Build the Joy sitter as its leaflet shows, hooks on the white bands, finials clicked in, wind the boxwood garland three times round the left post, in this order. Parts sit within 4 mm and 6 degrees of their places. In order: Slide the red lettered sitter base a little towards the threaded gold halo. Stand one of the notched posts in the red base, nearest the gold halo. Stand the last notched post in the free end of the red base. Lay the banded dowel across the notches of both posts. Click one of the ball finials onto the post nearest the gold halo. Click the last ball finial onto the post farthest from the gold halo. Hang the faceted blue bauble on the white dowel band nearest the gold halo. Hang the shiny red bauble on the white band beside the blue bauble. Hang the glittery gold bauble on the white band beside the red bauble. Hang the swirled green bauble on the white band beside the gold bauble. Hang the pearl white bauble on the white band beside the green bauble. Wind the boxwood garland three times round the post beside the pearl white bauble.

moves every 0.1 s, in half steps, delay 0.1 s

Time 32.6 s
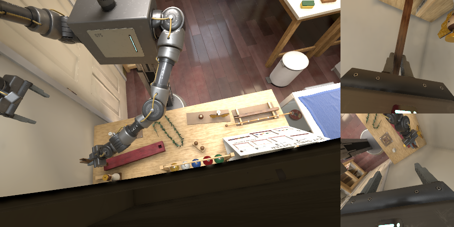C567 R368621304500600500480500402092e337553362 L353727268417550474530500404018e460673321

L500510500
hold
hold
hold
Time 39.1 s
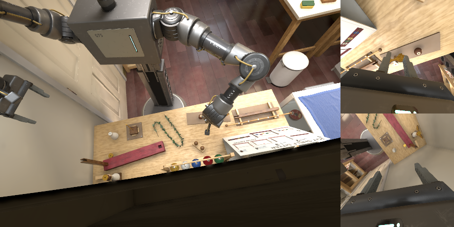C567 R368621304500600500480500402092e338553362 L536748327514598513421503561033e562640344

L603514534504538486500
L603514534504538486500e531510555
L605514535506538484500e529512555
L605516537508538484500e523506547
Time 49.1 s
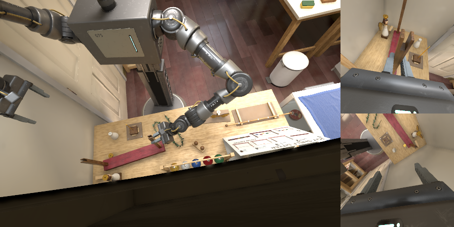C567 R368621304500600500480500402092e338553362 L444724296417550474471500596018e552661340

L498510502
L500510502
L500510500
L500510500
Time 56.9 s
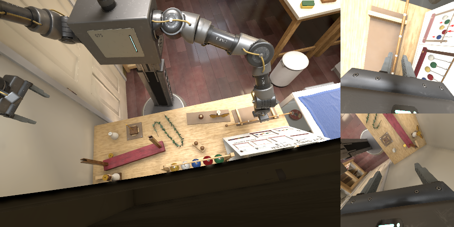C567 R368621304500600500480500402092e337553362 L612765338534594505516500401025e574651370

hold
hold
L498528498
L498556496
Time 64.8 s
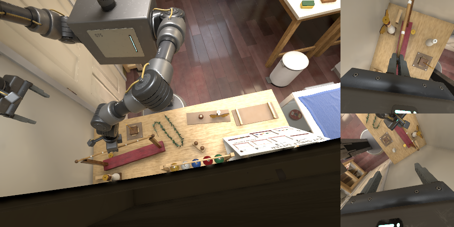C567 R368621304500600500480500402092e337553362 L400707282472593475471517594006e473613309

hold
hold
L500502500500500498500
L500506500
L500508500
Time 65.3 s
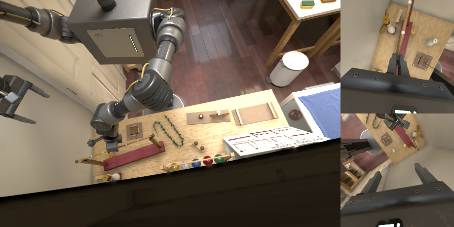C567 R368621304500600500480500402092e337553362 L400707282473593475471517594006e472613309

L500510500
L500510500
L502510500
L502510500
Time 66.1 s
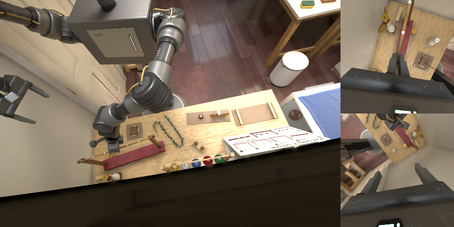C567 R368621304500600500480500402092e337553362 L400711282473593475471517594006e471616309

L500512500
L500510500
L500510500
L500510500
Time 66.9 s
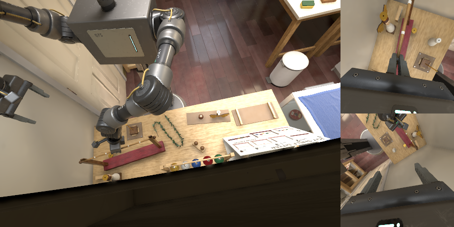C567 R368621304500600500480500402092e337553362 L400715282473593474471518594006e471619309

L500500500
hold
hold
hold
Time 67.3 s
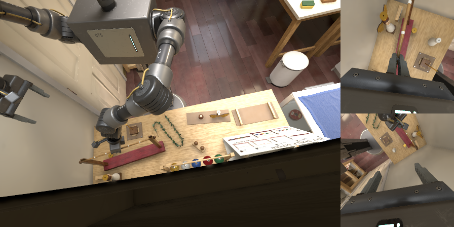C567 R368621304500600500480500402092e337553362 L400715282473593474471517594006e471619309

hold
hold
L502500502500500498519
hold
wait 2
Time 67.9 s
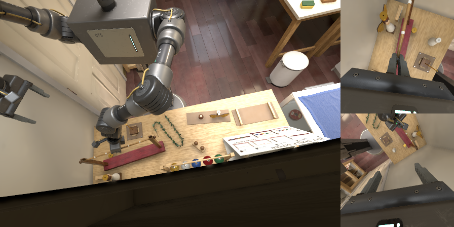C567 R368621304500600500480500402092e337553362 L400715282473593474471518594012e471619309

hold
hold
hold
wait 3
L502492502
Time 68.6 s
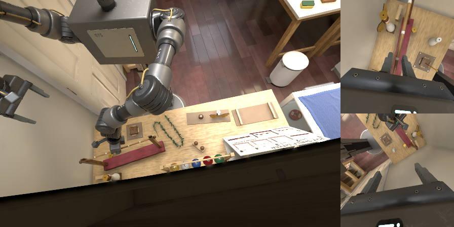C567 R368621304500600500480500402092e337553362 L400715282473593474471518594025e471619309

L504474504
L506458506
L506456506
L506466504
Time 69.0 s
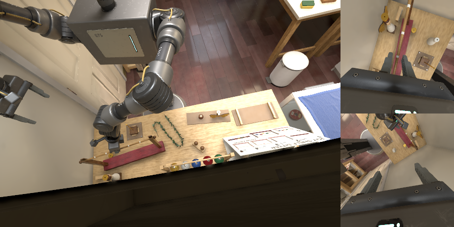C567 R368621304500600500480500402092e337553362 L401710283473593474471518594025e472615309

L502482502
hold
hold
hold
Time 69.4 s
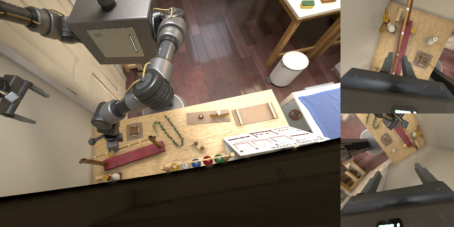C567 R368621304500600500480500402092e337553362 L401706283473593474471518594025e473612309

L502478502
L504454504
L502434504
L500432502
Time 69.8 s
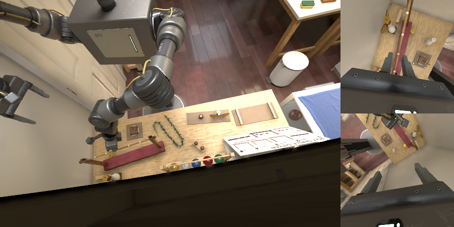C567 R368621304500600500480500402092e337553362 L402699283473593474471518594025e475607310

L496438498
L498454496
L498474498
hold
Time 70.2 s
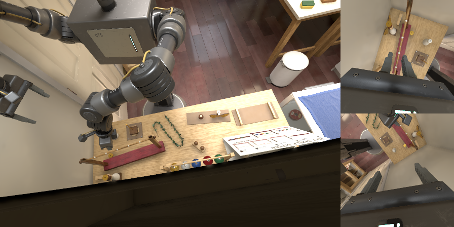C567 R368621304500600500480500402092e337553362 L401689283473593474471518594025e476601312

hold
hold
B500500501
B500500506
B500500513
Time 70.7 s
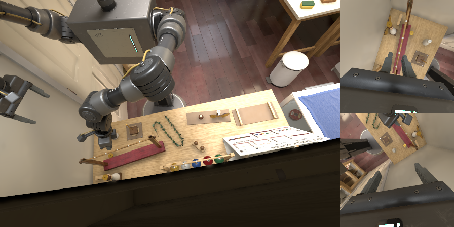C567 R368621304500600500480500402092e337553362 L402689283474593474471518594025e476601312

B500500521
L504500498 B500500527
L506500500 B500500533
R504500500 B500500539
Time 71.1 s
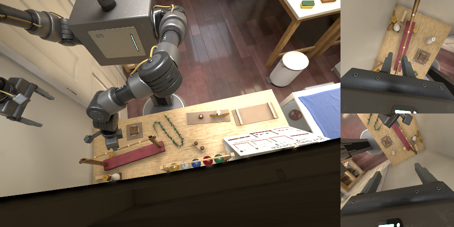C567 R376621300500600500487500401092e341553357 L411689282475593473465518592025e482601315

R504500500 B500500546
B500500551
L502500500 B500500556
B500500561
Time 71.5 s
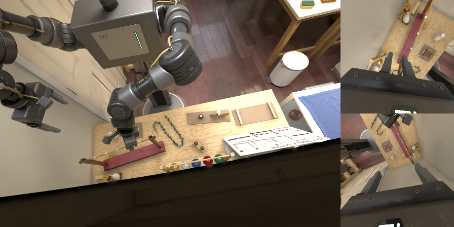C567 R394621295500600500501500400092e351553347 L431689282479593470452518586025e496601324

L504500500500498500500 B500500567
B500500570
R502498502 B500500574
B500500577
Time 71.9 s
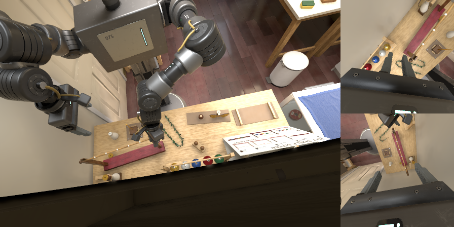C567 R421621291500600500521500402092e367553334 L460689286486593466436518574025e514601340

B500500581
B500500584
R502500502 B500500583
B500500584
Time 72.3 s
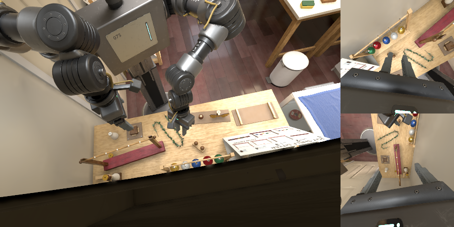C567 R453621295500600500544500410092e390553323 L492689299495593464420518557025e532601364

B500500587
B500500587
B500500586
B500500585
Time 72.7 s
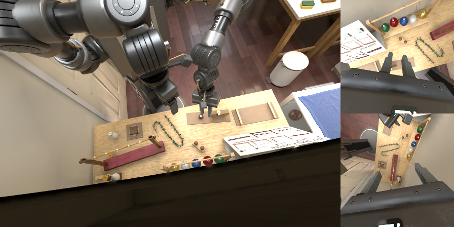C567 R485621306500600500565500424092e417553318 L522689320504593464408518535025e544601393

B500500584
B500500582
B500500578
B500500574
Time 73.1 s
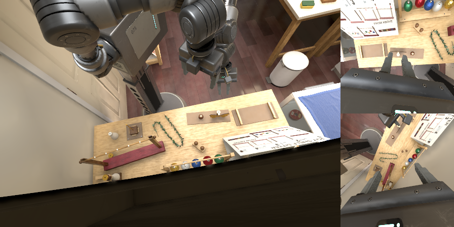C567 R512621325500600500582500442092e444553320 L545689348513593466402518511025e548601424

B500500572
B500500568
B500500564
B500500559
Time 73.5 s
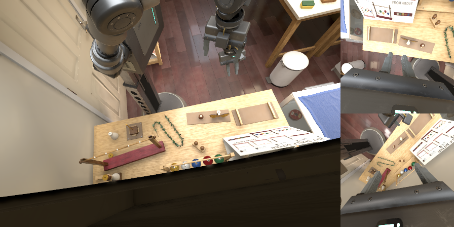C567 R531621346500600500592500461092e465553327 L558689375520593469402518490025e545601450

B500500553
L498498498 B500500547
B500500542
R498500496 B500500534
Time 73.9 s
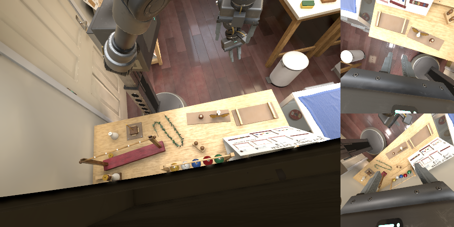C567 R542621364500600500597500475092e481553335 L564689396524593472405518475025e539601470

L498500498 B500500528
B500500522
R498498498 B500500516
R498498498 L500500496500502500500 B500500508
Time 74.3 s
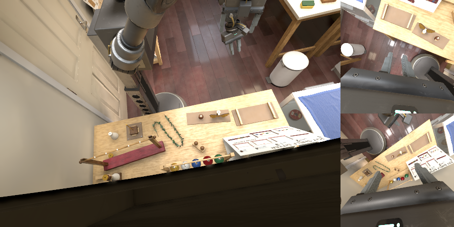C567 R546621373500600500599500483092e488553340 L566689407527593474407518468025e534601480

B502500502
B507500500
B515500500
L504502500 B524500500
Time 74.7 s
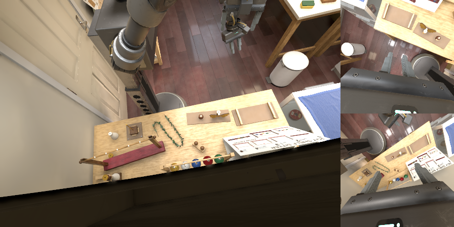C567 R547621374501600500599500484092e491553341 L567689408527593474407518468025e535601481

B533500499
B541500499
B548500500
B554500500
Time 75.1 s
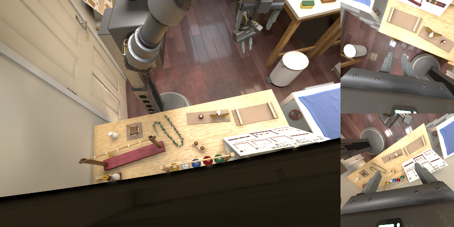C567 R563621373500600500599500484092e504553340 L582689407527593474407518468025e548601480

B559500500
B562500500
B565500500
B566500500
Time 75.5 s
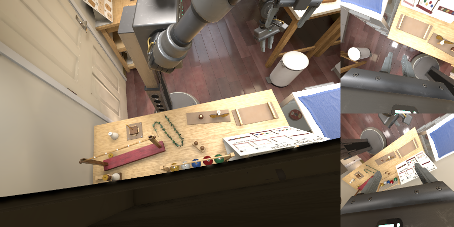C567 R589621372500600500599500484092e529553339 L608689406527593475407518468025e573601479

B567500500
R498500500 B568500501
B566500501
B562500500
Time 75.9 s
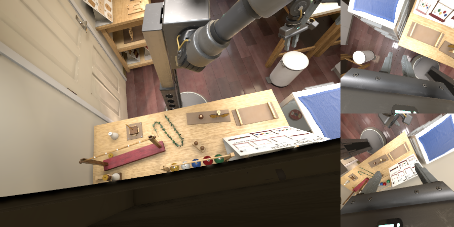C567 R618621371500600500599500484092e557553338 L637689405527593475407518468025e601601478

B557500500
B552500500
B546500500
B539500500
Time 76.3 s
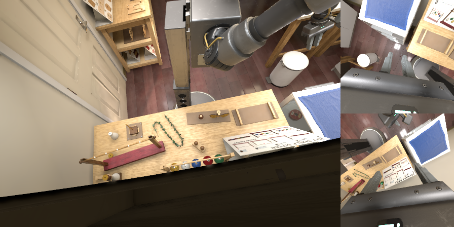C567 R643622369500600500599500484092e583553336 L662689404526593475407517468025e627601477

B532500500
B523500500
B515500500
hold
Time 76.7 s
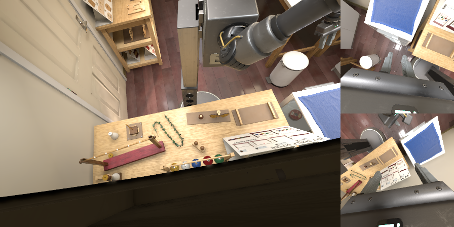C567 R655622369500600500599500484092e596553336 L674689403526593475407517468025e641601476

B501500497
B499500491
B499500483
B500500476
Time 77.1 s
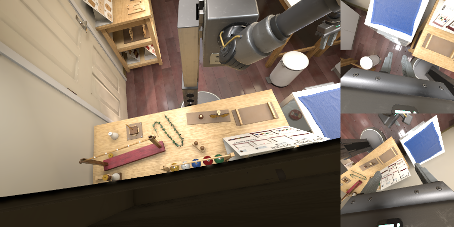C567 R654621367500600500598500482092e597553335 L674689401526593474407518469025e643601475

R504502494 B500500470
L502502496 B500500464
B500500458
R494498500 L496498498 B500500452
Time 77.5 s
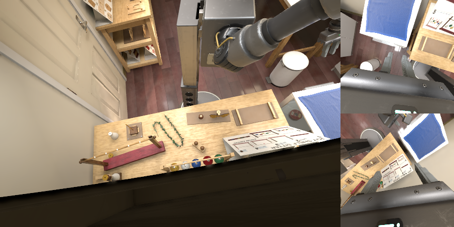C567 R649622355500600500596500473092e590553330 L672689387523593472404517478025e647601465

B500500446
B500500441
B500500436
R500500496 B500500432
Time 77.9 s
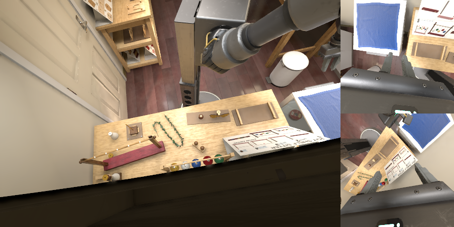C567 R636621337500600500591500458092e575553322 L664689365519593468402518494025e653601446

B500500428
B500500426
L496498500 B500500421
B500500419
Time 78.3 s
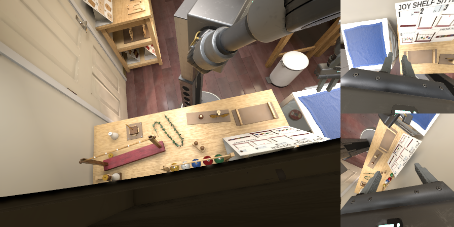C567 R616621316500600500579500439092e553553315 L649689337511593465403518516025e656601420

B500500417
B500500415
B500500414
B500500413
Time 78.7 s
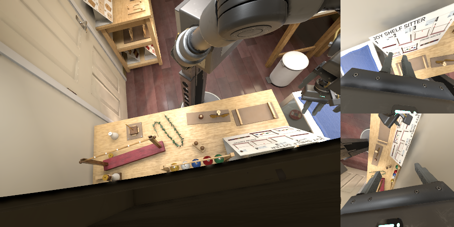C567 R587621298500600500562500421092e527553313 L625689310502593463410518539025e652601390

B500500414
B500500416
B500500416
B500500418
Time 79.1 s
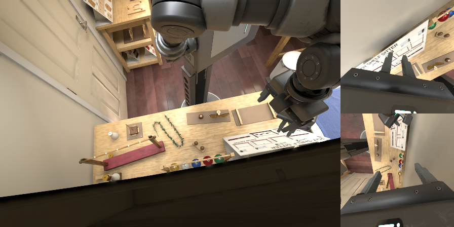C567 R555621288500600500540500408092e500553318 L594689290493593464423518561025e640601360

B500500419
R500500502 B500500422
B500500426
B500500431
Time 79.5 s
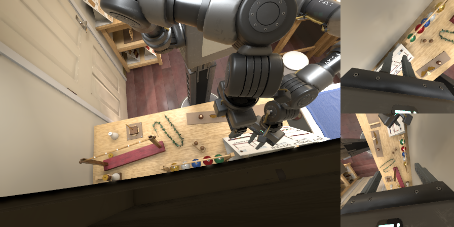C567 R523621287500600500517500401092e476553328 L562689279484593467439518577025e623601336

B500500435
B500500440
B500500445
B500500450
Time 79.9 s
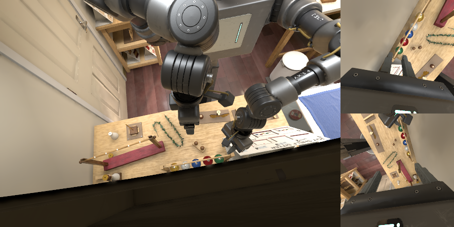C567 R498621291500600500498500400092e459553341 L534689276478593470455518588025e605601319

R504500500 L502500500 B500500456
B500500461
L504500500 B500500468
B500500474
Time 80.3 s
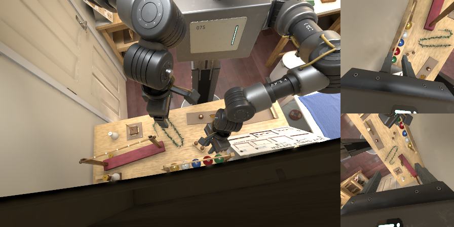C567 R482621296500600500485500401092e449553352 L516689277475593473467518593025e590601310

B500500481
B500500488
R504498500 B500500494
hold
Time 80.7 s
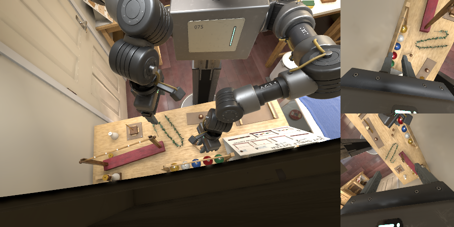C567 R476621299500600500480500402092e445553357 L509689278473593475472518594025e584601307

L502500500
hold
R500500500
hold
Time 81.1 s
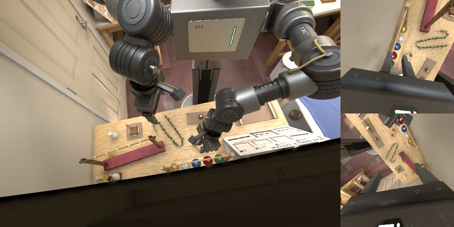C567 R476621299500600500480500402092e445553357 L509689278473593475472518594025e584601307

hold
R504536502500500500460
R508572506500500500460
R504602508500500500460
R498610508500500498471
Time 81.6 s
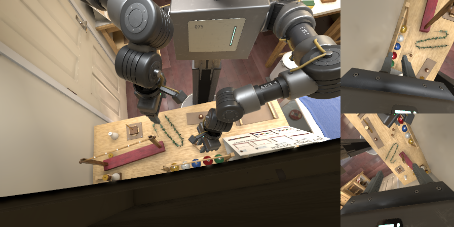C567 R477628300500600500480500402073e442556355 L510689278473593475472518594025e584601307

R496614512500504494500
R498612514498508488500
R500612514498512484500e433570468
R504612514500514482500e441572471
